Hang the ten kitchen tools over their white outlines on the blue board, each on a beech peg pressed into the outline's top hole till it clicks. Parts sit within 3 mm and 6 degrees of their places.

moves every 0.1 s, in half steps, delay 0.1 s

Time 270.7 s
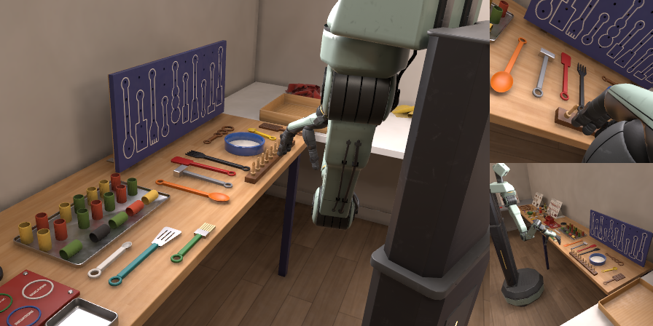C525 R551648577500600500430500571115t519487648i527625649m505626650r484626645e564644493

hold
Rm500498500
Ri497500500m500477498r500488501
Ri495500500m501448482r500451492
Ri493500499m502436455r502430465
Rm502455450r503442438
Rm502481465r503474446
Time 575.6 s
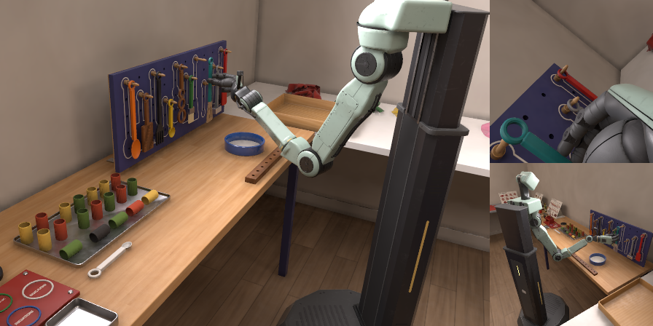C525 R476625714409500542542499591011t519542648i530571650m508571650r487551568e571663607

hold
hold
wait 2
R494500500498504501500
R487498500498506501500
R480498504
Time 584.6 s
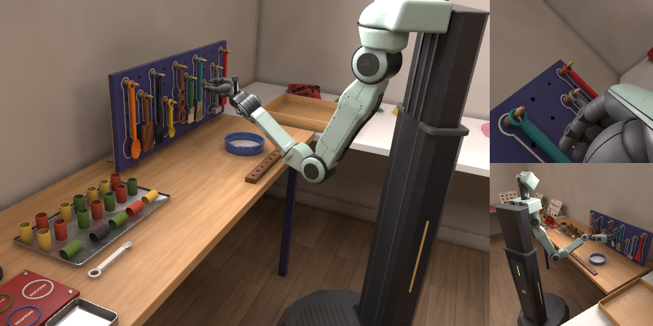C525 R472629695410513541540489591028t520533649i531579650m508580650r487548579e575667597

R462518380507484475500
R463518382507482475500
R460520380505482475500
R460520380505482475500
R460520380507480475500
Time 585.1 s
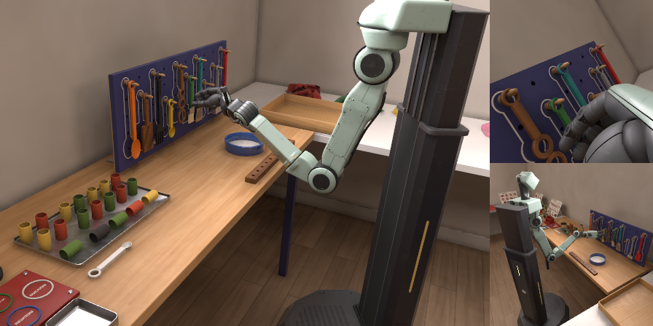C525 R462635662410532529522476595028t520533649i531579650m508580650r487548579e578669588

R460520380507478475500
R462518380507478475500
R462520378507478475500
R462520378505478475500
R462518378505478475500
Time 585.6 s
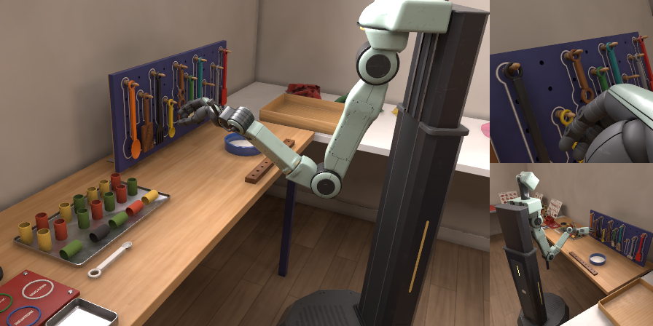C525 R452641629416551515498468595028t520533649i531579650m508580650r487548579e577669582

R464518379507478475500
R466520379507478475500
R466520377507478475500
R466520377507478475500
R467518376507476475500
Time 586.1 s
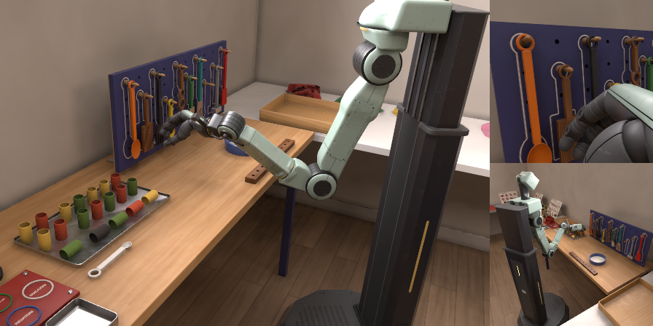C525 R443647595428569504472465590028t520533649i531579650m508580650r487548579e568667575

R470518377507476475500
R470518377507478475500
R472518377507478475500
R474518376507478475500
R474518376507476475500
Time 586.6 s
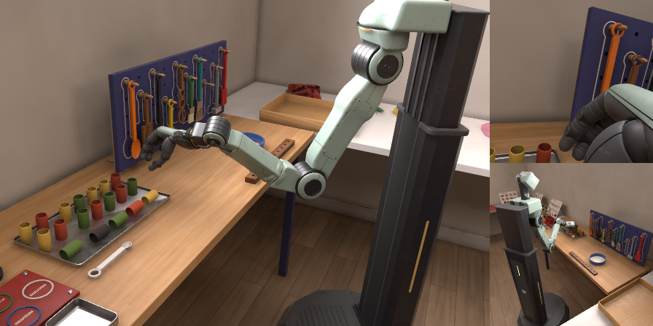C525 R436654561446584497447469579028t520533649i531579650m508580650r487548579e556661564

R476516376507476477500
R476516376507478477500
R478518377507478475500
R480518376507476475500
R482518376507476475500
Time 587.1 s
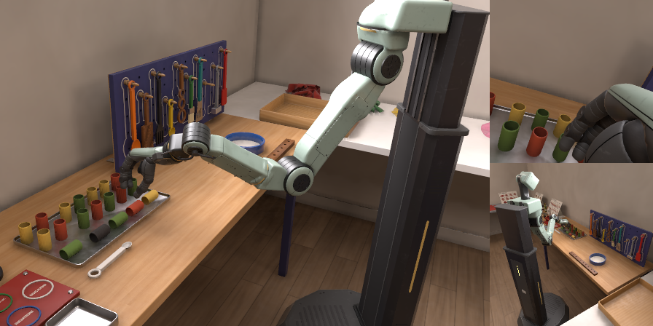C525 R430659527469595495425479563028t520533649i531579650m508580650r487548579e543649549

R483520378507476475500
R487520385507478477500
R488520395506478479500
R491520411505480482500
R493522425503484484500
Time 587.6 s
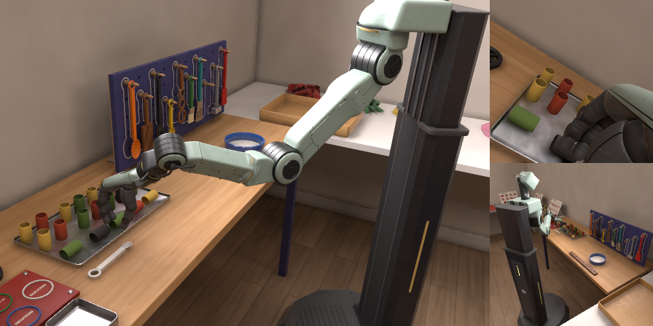C525 R427665497491600498411493545028t520533649i531579650m508580650r487548579e531631534

R493524444502488487500
R494524462501492491500
R494524481500496494500
R496522495
R496514501500500500500
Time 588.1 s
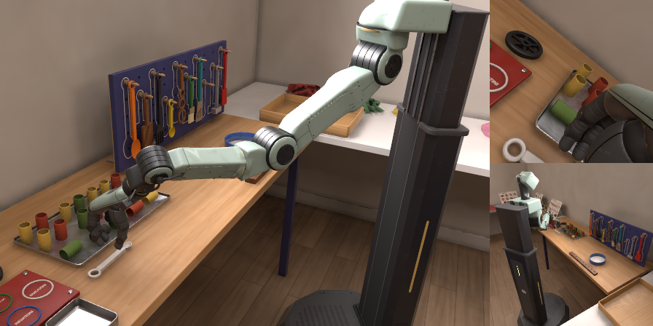C525 R426672487500600500408500539028t520533649i531579650m508580650r487548579e527620528

hold
R500500500
hold
Rt500501500i500498500
R499504503t500503500i500497500m500497500
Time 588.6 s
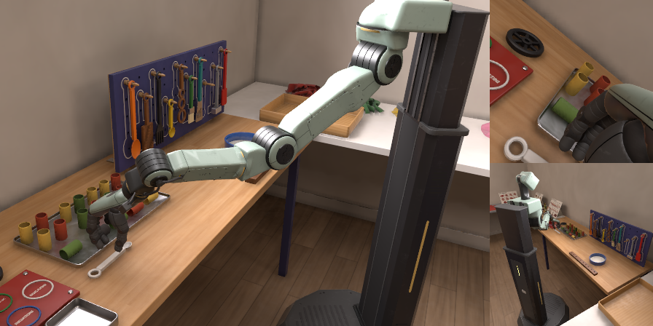C525 R426673487500600500408500539028t520533649i531579650m508580650r487548579e527620528

R497512503t500505499i500497499m500498500
R495522504t500501500i500499500m500500501
R492528502m500501500
R495534504t500504499i499498500m500498499r500500499
R497534503t499500500i499500500m500498500r500500501
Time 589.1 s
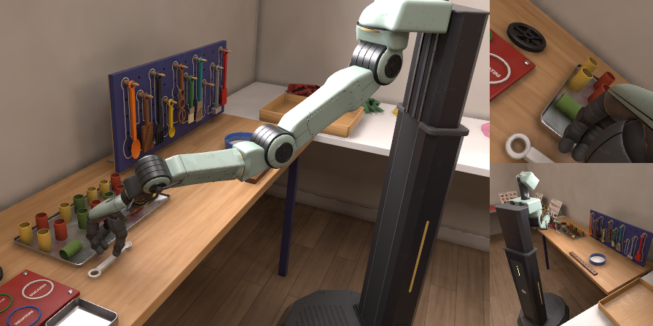C525 R425679488500600500408500539022t520536648i531576650m508578650r487548579e526618528

R498528501t500499500
R500520500i501501500
R500510500
R502504499
hold
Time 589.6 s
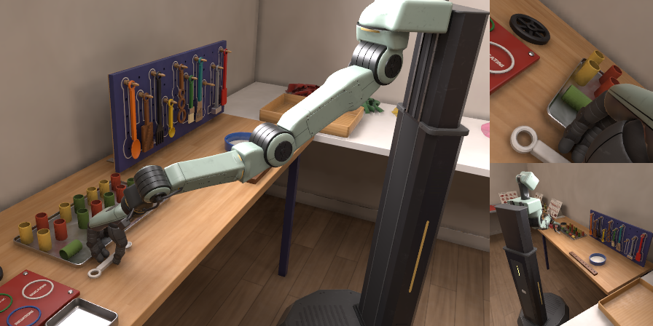C525 R425684488500600500408500539022t520535648i531576650m508576650r487548580e526618528

Rt500502500i500498500m500498500
Rt500504500i500495500m500495500
Rm500495500
Rt500505500i500495500m500495500
Rt500505500i500495500m500495500
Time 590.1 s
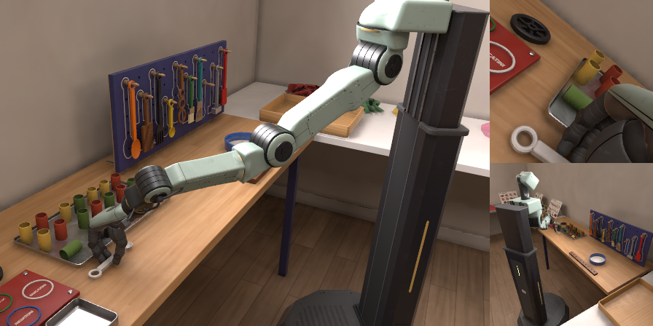C525 R425683488500600500408500539015t519538649i531571650m508571650r487548580e526618528

Rt500501500i500494500m500498500
Rt501506498i499498499m500498499r500500499
Rt501513496i498496498m499495497r500500497
Rt502520494i498494497m499493496r500500496
Ri498492497r500500496
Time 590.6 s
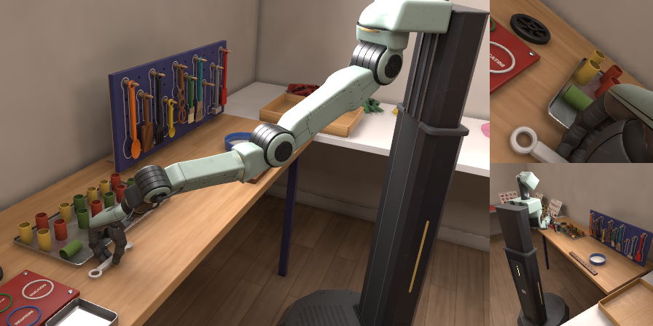C525 R425684488500600500408500539011t519539648i531570650m508569650r487548577e526618528

Ri499491497m500492497r500500496
R498500501r500500497
Rr500500497
Rm499492496r500501497
R501498502
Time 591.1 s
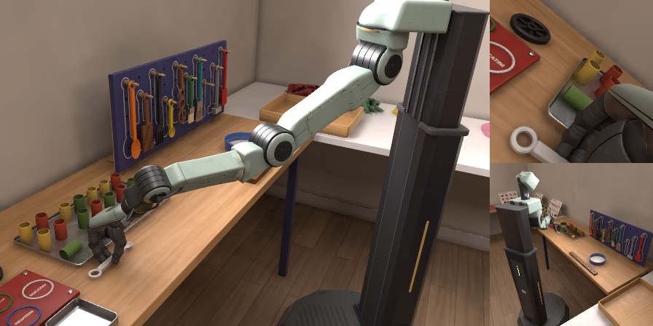C525 R424684488500600500408500539011t519540649i531569650m508570650r487548572e525618528

Rr500501497
R500500500
hold
Rr500501498
R500494500
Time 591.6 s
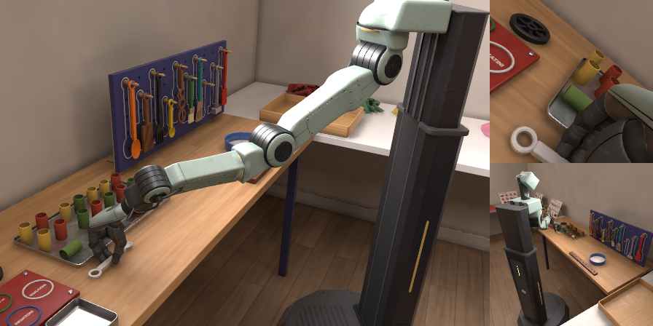C525 R425684488500600500408500539011t519540649i531569650m508569650r487550569e526618528

R500480500
R501468502r500502500
R503468503499500503500
R506472513497502505500
R510470531498506507500
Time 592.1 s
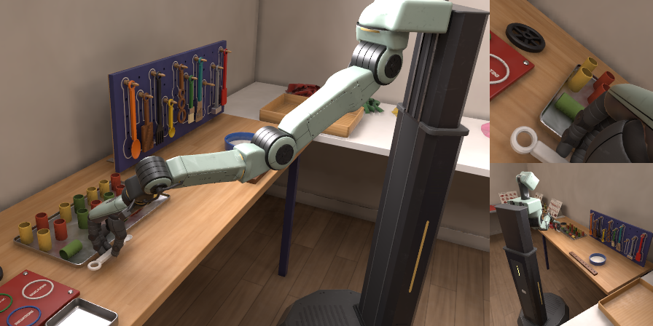C525 R425676489498600499408498540011t519540649i531569650m508569650r487552568e528623530

R511468547497510511500
R512468565498514513500
R512470580496516514500
R512472593495518516500
R512474605495520516500
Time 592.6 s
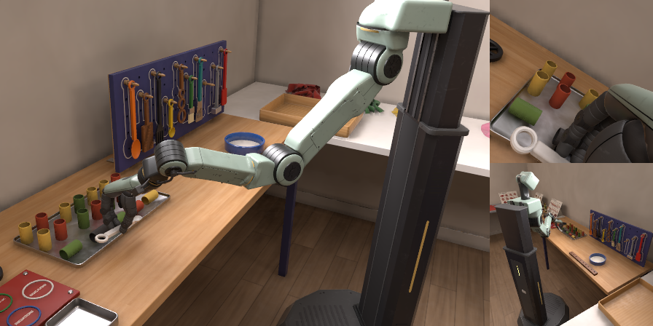C525 R428667508484599496415488552011t519540649i531569650m508569650r487552568e536640540

R516474617495520518500
R516474625496522520500
R519478628496522520500
R521478628496522520500
R523480627494522521500
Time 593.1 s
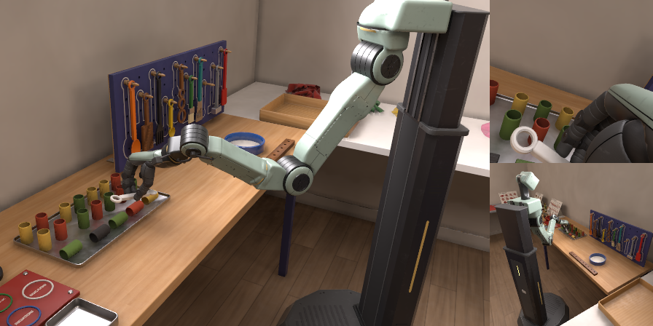C525 R433660541465594496430477568011t519540649i531569650m508569650r487552568e547654556

R525482628495524523500
R526486630495524523500
R527488628495522523500
R529490627495522523500
R531492625495522523500
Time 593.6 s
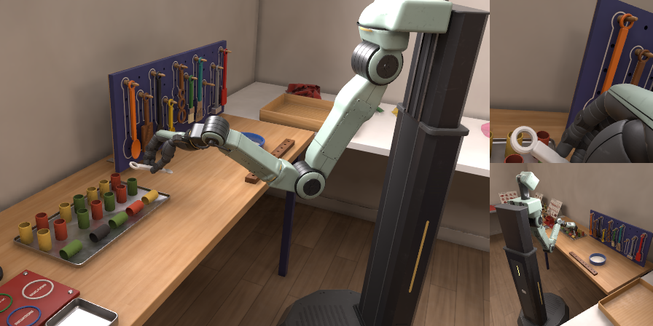C525 R440656576445584499452469582011t519540649i531569650m508569650r487552568e561664570

R531494625495522523500
R533496624495522523500
R534496623495522525500
R534496623495522525500
R536498623495520525500
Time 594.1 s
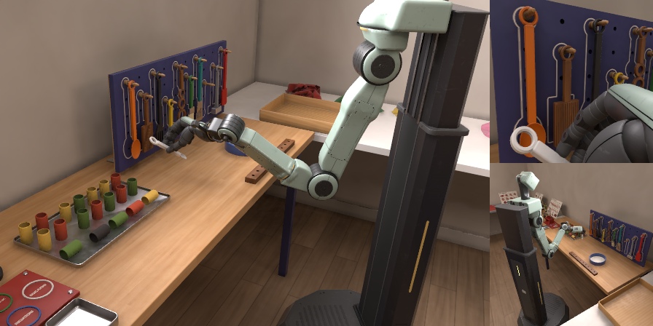C525 R448654611429570507476466591011t519540649i531569650m508569650r487552568e575669579

R538500622493520525500
R538500622493522525500
R539500624495522525500
R540500622495520525500
R542502621495520525500
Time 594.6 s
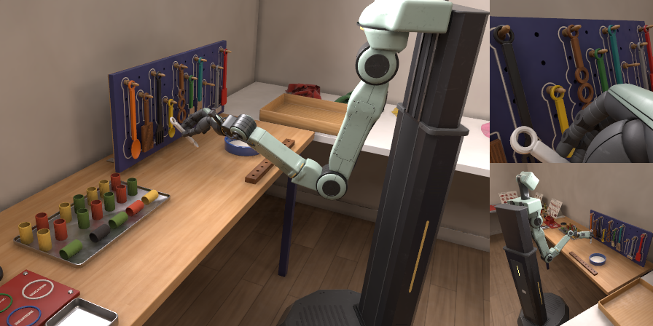C525 R459653645417552517501469595011t519540649i531569650m508569650r487552568e584671583

R542502621495520525500
R542502621493520525500
R542502621493518525500
R542502621494518527500
R545502622494518527500
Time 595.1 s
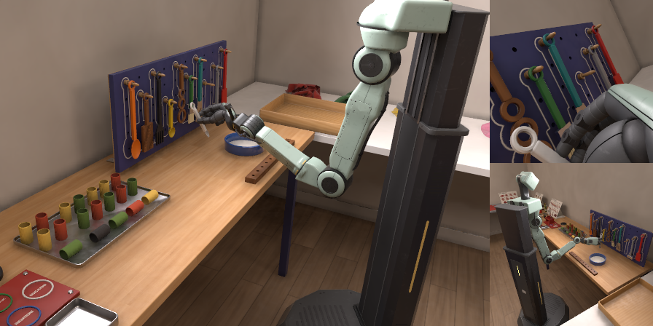C525 R471652679410533529523478595011t519540649i531569650m508569650r487552568e585670588

R545500622495516525500
R542500621493516525500
R542500621494516527500t501518494i498491497m500493497
R541502619494514527500
R536502616493510525500
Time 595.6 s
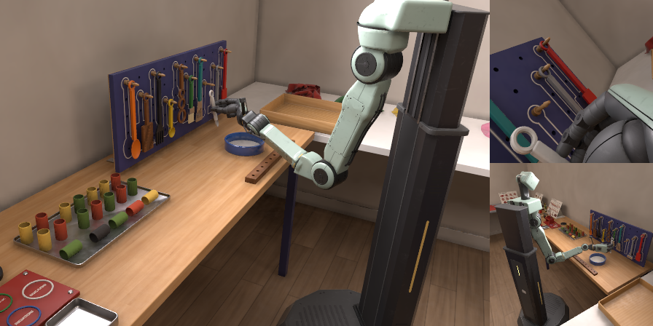C525 R483651712409511539539491592011t519540648i531569650m508570650r487552568e581668599

R523500602495508523500
R509500583495506518500
R491500553497502511500
R479500527
R480500508
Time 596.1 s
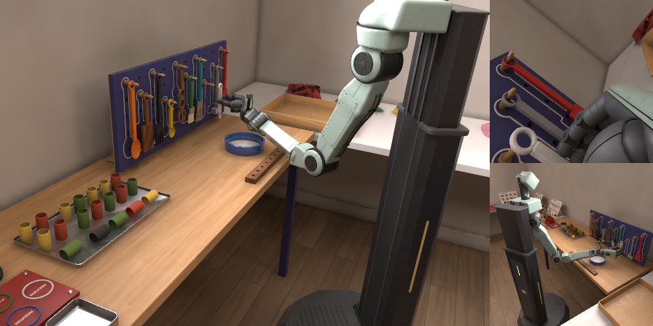C525 R485651731409499542542500591011t519540648i531569650m509570650r487552568e576663611

hold
hold
hold
R495496504496504499500
R490494507494506500500
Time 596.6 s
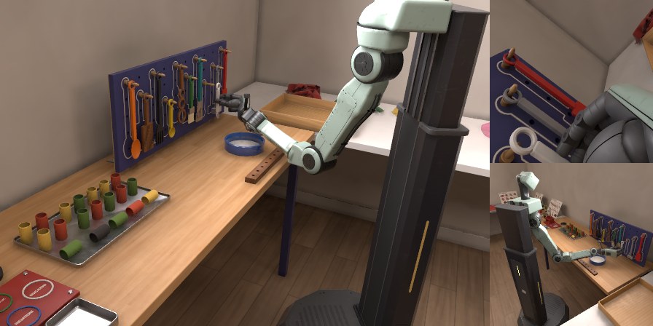C525 R484651732410500543543501590011t519540648i531569650m509570650r487552568e574663612

R480496508496504499500
R474500510
R469498514
R469500514
R474500510
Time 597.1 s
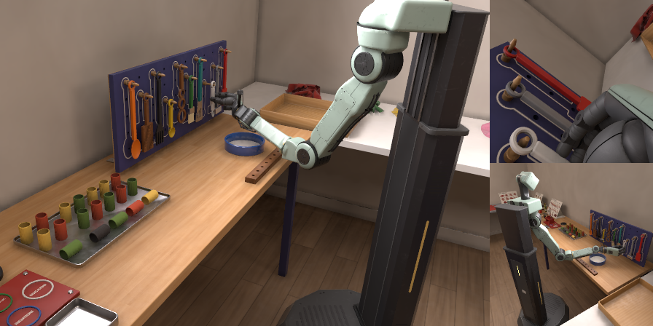C525 R476650735411501545545503589011t519540648i531569650m509570650r487552568e569659616

R480500508
hold
hold
hold
R500500500
hold
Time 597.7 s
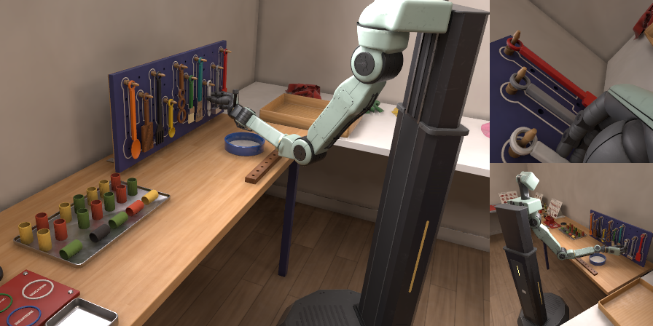C525 R474651736411501545545503589011t519540648i531569650m509570650r487552568e567658618

hold
R499502498
R499506498
R499510498
R500510500t502513496i499493497m499493497
Rt501504499i500498499m500498499
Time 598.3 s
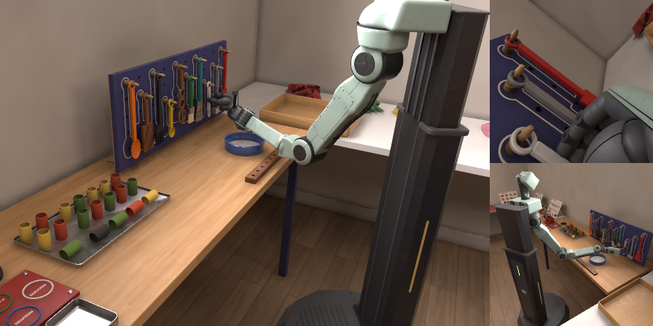C525 R474652736411501545545503589011t519540648i531569650m508570650r487552568e567658618

Rt499500500i500501500m500501500
Rt499500500
Rt500499500i500501500m500501500
Ri500501500
Rt500497500i500503500m500503500
Rt500493500i500508500m500507500r500498503
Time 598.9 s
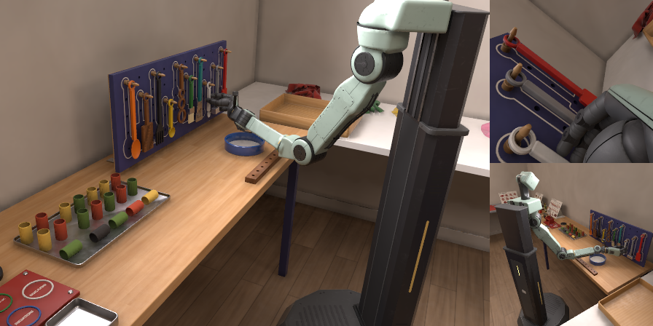C525 R474653736411502545545503589017t519537649i531572650m509573650r487552568e567658618

Rt500494500m500507500r500497507
Rt500497500r500497508
Rt500501500r500499507
Ri499501500r500499505
Rr500500503
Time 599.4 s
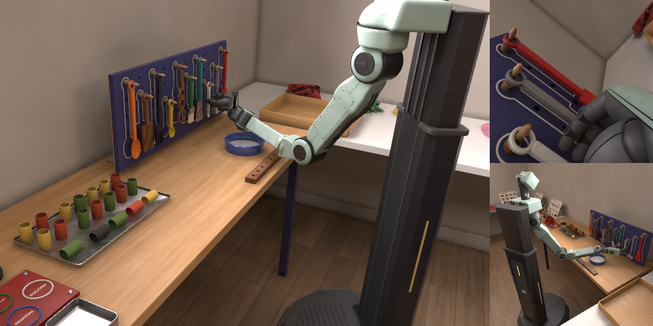C525 R474653736411502545545503589028t519533649i531579650m509579650r487549578e567658618

hold
Rr500500501
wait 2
R517500493t500497500i500503500m499503500
R533500484t500493500i500506500m499507500
R551498469500502500500t500490500i500509500m500509500
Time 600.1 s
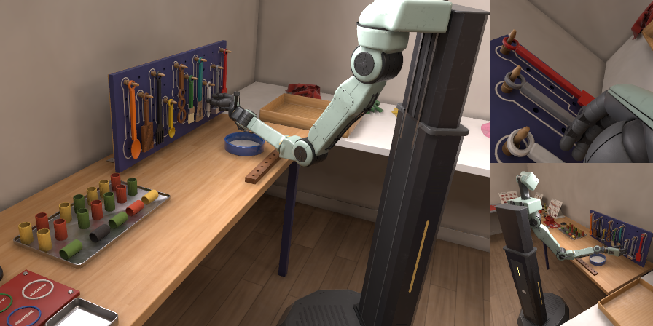C525 R477653735411502545545503589034t519530649i530583650m508583650r487548580e569660615

R559494454500504500500t501489500i500510500m500510500
R541490422502502499500t501489500i500511500m500511500
R514484391504500499500t500489500i500511500m500511500
R496482373504498499500t500492500m500508500
R487480370504496499500
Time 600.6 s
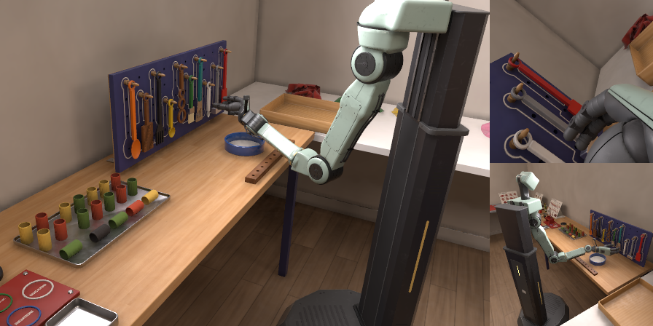C525 R485650711411503546546501589067t519514649i530599650m508599650r487548580e581668597

R483480371504496499500
R483482371504494499500
R482482369504492499500
R482480369503490497500
R482480369506490498500
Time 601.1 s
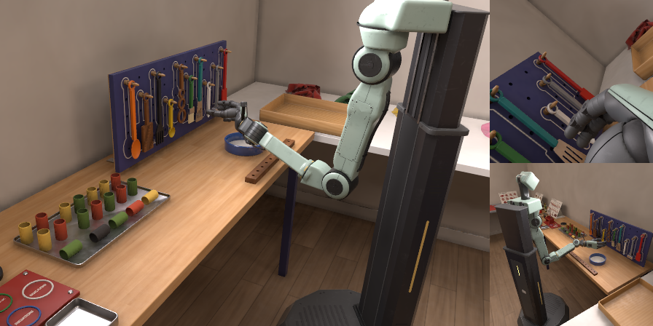C525 R481645675409504542542497591069t519512649i530600650m508600650r487548580e592671583

R483480371506490498500
R485480371504488499500
R485480371504488499500
R485482373504488499500
R487482378504488499500
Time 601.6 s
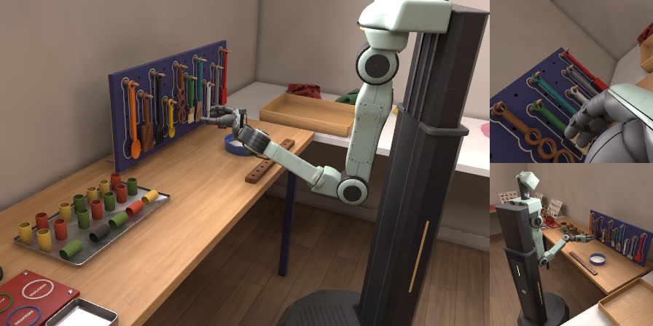C525 R476639640406505534534493594069t519512649i530600650m508601650r487548580e600672578

R490484394504488501500
R492488414504490501500
R495490437502492499500
R495492458502494499500
R496496480
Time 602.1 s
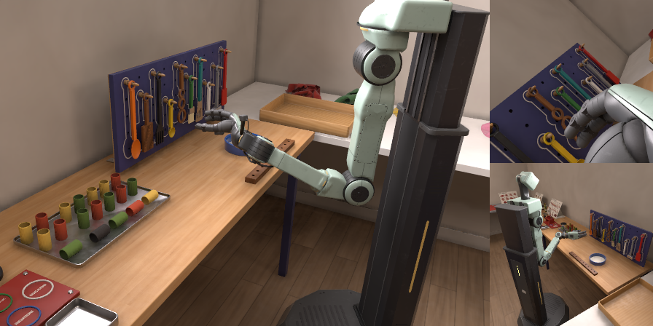C525 R475636618404505528527491596069t519512649i530600650m508601650r487548580e601672578

R498500494
hold
hold
hold
hold
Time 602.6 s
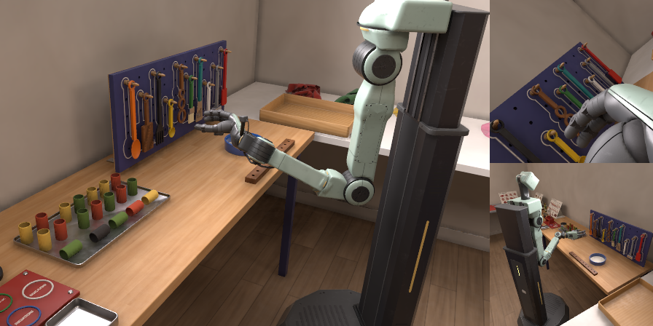C525 R474636618404505527527490596069t519512649i530600650m508601650r487548580e601672578

hold
hold
hold
hold
hold
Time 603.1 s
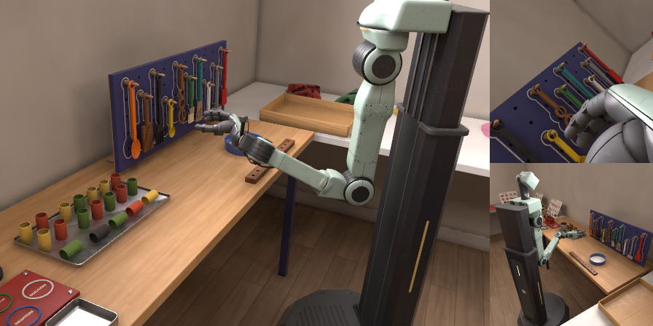C525 R474636618404505527527490596069t519512649i530600650m508601650r487548580e601672578

done
